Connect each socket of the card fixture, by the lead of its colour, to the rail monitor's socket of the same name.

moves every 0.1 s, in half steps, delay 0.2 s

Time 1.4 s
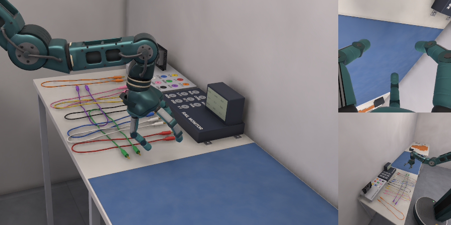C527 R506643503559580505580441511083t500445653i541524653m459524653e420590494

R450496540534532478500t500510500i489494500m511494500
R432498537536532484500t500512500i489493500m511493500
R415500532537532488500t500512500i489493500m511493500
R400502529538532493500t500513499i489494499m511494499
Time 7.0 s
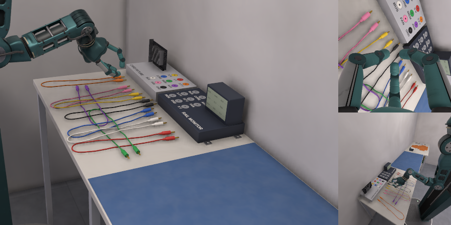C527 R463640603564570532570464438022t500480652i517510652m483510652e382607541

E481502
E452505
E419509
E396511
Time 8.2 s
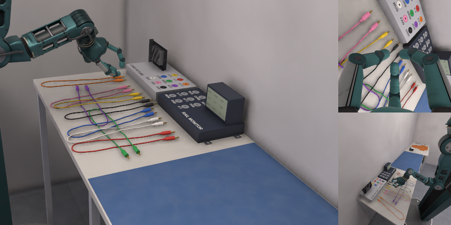C527 R462640603564570532570464438022t500480652i517510652m483510652e382607541

hold
R512502503500504504500t500497500i503502500m497502500
R524506506498508511500t500496500
R533506507496512521500
R535506508494516527500
R535506508492522535500
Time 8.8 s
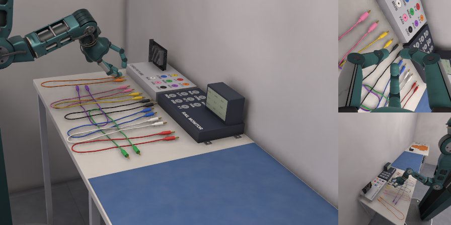C527 R466641604561573529570467436027t500477652i519511652m481511652e389608545

R535508508491526539500
R533510507492526542500
R532514506491526544500
R530516505491528544500
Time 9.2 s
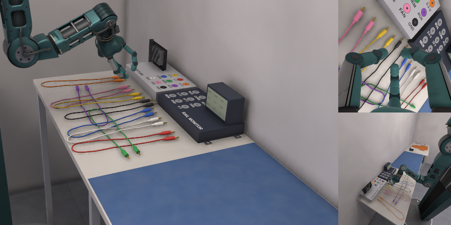C527 R473643605543589516565482426029t500477652i520511652m480511652e406608554

R526522505492528542500
R519526503493524536500
R516528501494520532500
R509528501495514523500
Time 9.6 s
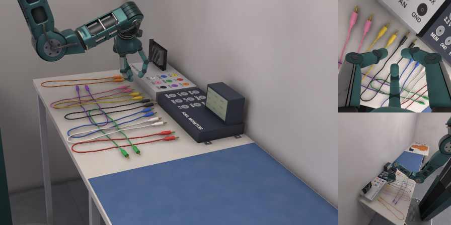C527 R477646606518598505554494416029t500477652i520511652m480511652e419605560

R504526500497508512500
R502518501500504504500
hold
R500500500500500500500
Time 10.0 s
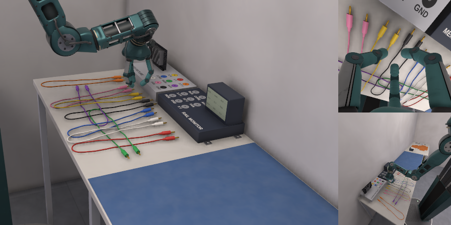C527 R479653606500600500545500411029t500477652i520511652m480511652e427602563

hold
R502502501
R507516504
R511532509
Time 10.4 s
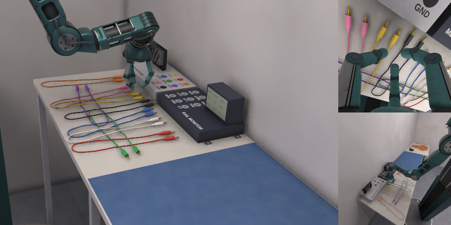C527 R479654606499600500544500410029t500477652i520511652m480511652e427602563

R511546512
R510552511501502498500
R506544506
R502532504
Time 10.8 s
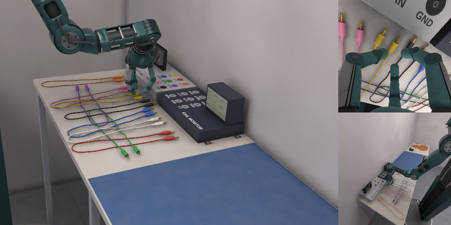C527 R481661608499600499544500410029t500477652i520511652m480511652e429601564

R501522503
R500514500t500503500i498499500m502499500
Rt500502499i498499499m502499499
R501508498t500508497i490494496m510494496
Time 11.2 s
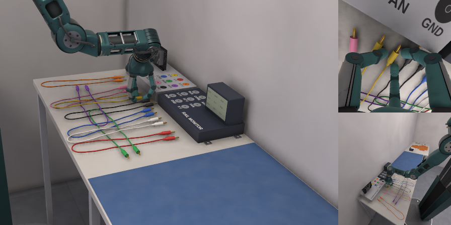C527 R482667609500600500544500410028t500477652i519511652m481511652e430600565

Rt500514494i482490491m518490491
Rt500515494i482490490m518489490
Ri486492492
Rt500513494
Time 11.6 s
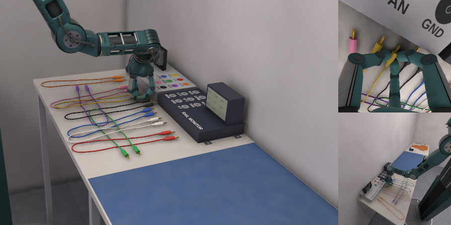C527 R482668609500600500544500410007t500483650i509505648m492505647e431600565

hold
hold
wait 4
R500500500
R498496499
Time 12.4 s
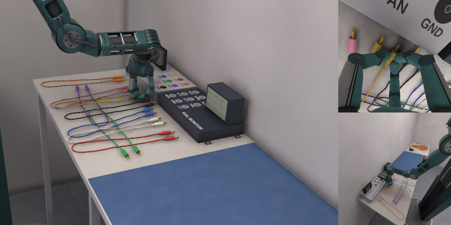C527 R482668608500600500544500410006t500483650i507504648m492504647e431600565

R499492502
R499490502
R500488500
R498488496
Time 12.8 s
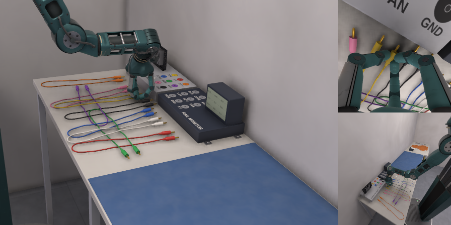C527 R482667609500600500544500410006t500482650i507504647m493504647e430601565

R500476488500502500500
R501466477501506498500
R498462458502510497500
R496464440502512497500
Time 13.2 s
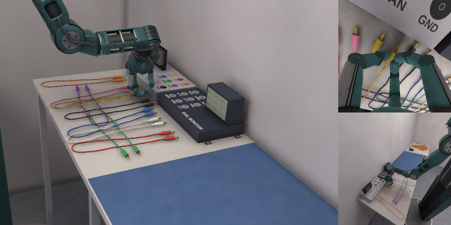C527 R482662607501600500543500410006t500482651i507504647m493504647e428602563

R498462422500516496500
R498460411502520494500
R493462400502522494500
R490466391503522492500
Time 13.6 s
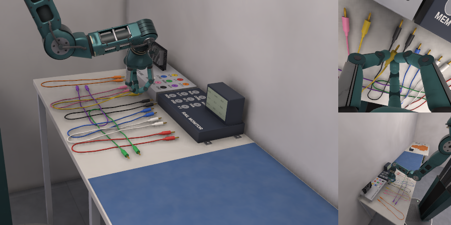C527 R482655595503600502535500406006t500482651i507504647m493504647e423604558

R487474384499522490500
R482482384496518488500
R476492382494516484500
R474502383495516482500
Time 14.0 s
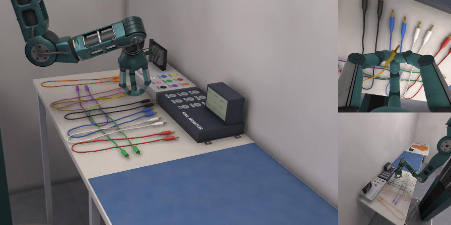C527 R479647569511599502517500401006t500482651i507504647m493504647e411607549

R469508382494514484500
R465514385492514483500
R456520391488510485500
R448526400486508489500
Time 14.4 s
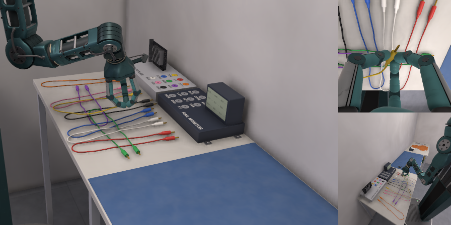C527 R474648544524597497506496400006t500482651i507504647m493504647e399608549

R442532413485504493500
R442538431487502499500
R449544457492502505500
R458548480500500512500
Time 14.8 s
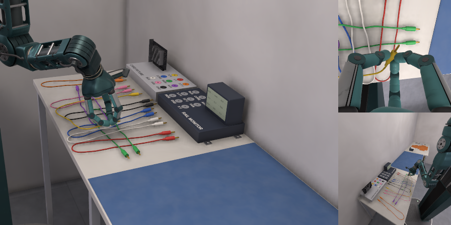C527 R464652525531595489500489401006t500482651i507504647m493504647e394608552

R473546501505500515500
R486540517506500516500
R495532516506500513500
R497524508503500509500i491495494
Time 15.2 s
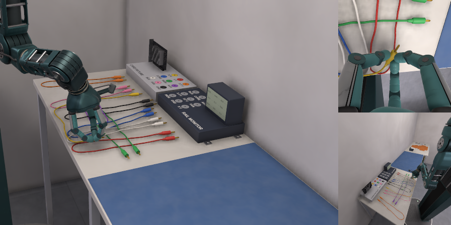C527 R454663520523597489500488401006t500482651i507504647m493504647e393608554

R501512503502500504500t500510496i496497497m505497497
Rt500501499i505503502m495503502
Rt500495502i512507505m488507505
Rt500495502i513508505m487508505
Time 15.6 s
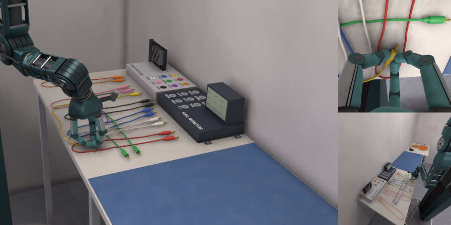C527 R454667522518598491501491400007t500482651i507504648m493504647e394608553

Rt500495502m490506504
Rt500495501i504502501m496502501
R500494500t500495501m498501501
R500486500m498501501
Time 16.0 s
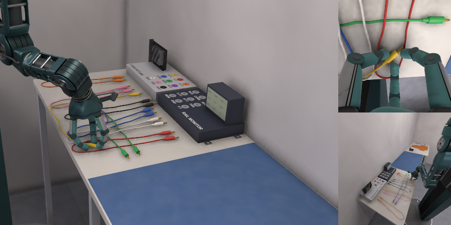C527 R454667522518598491501491400026t500479652i519511652m481511652e394608553

R499470502497502498500t500499501
R497460505493506496500t500502500
R497472505m501500500
R499490502
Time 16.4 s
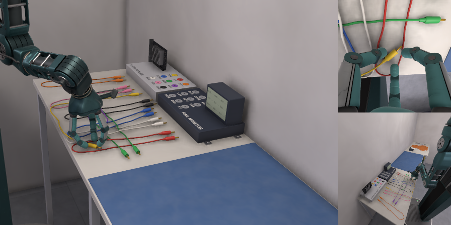C527 R454663522519598490501490401032t500475653i520512653m479512653e393608553

hold
hold
hold
R493476529497502498500
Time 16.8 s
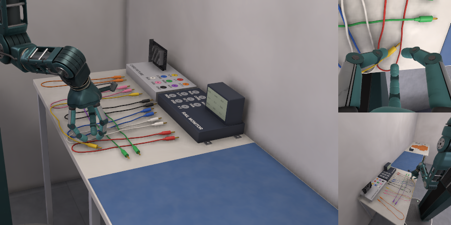C527 R453660523520597488498488401030t500477653i520512653m480512653e392608555

R487458561493502496500
R479468591497492501500
R476488611505478508500
R476498618507468512500
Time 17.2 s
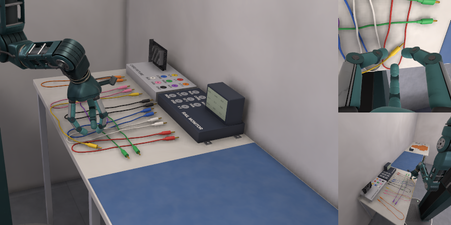C527 R452654531521597485498485401030t500477653i520512653m480512653e383607558

R478502619506462513500
R477502621506458513500
R475502622506454513500
R475502622504452512500
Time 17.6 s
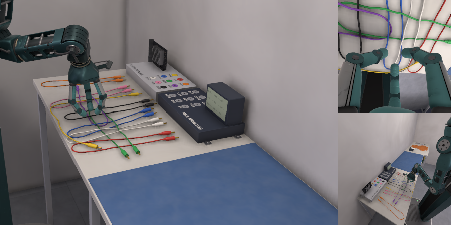C527 R446654556515599492523489403030t500477653i520512653m480512653e377606551

R477502623503452514500
R476502625503454514500
R476502625504456512500
R475502622503462509500
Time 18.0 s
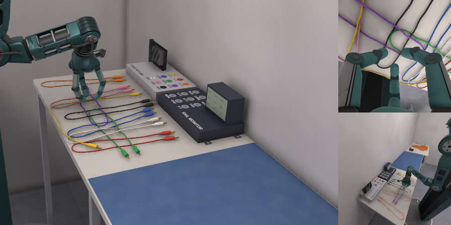C527 R441654579509600497551493414030t500477653i520512653m480511653e384607545

R476502618502468508500
R478500607503476507500
R482500591502486504500
R487500568502492504500
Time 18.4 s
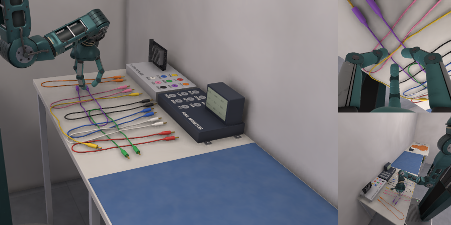C527 R435655608502600498575498434030t500477653i520512653m480511653e402608554

R491500547
R496498524
hold
R500500500
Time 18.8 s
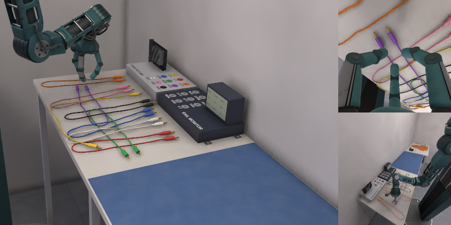C527 R432655621500600499578499438030t500477653i520512653m480511653e405608559

hold
R500504500
R500516507
R499532513
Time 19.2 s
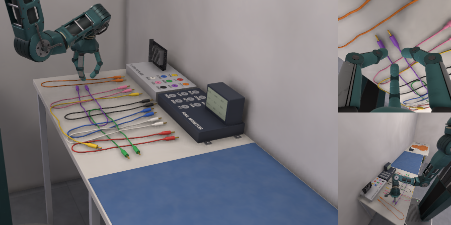C527 R432655621500600499578500438030t500477653i520512653m480511653e406608560

R496542517501500498500
R496548514
R497542508
R500532504
